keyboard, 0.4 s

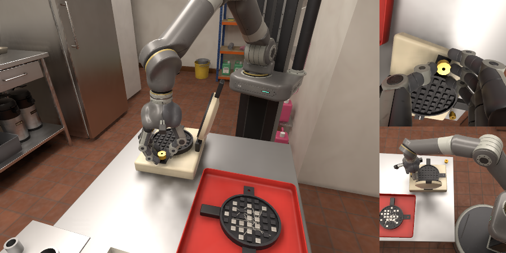R -86 415 543, -5 100 0, -100 -5 -9, 22, tips 0 -22 175, 30 17 176, 0 23 178, -30 17 176. Base. Camera 497, 0 51 86, 100 0 0

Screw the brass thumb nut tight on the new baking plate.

> z3 thumb 0 -14 5 index 0 2 0 middle 0 13 3 ring 0 2 0
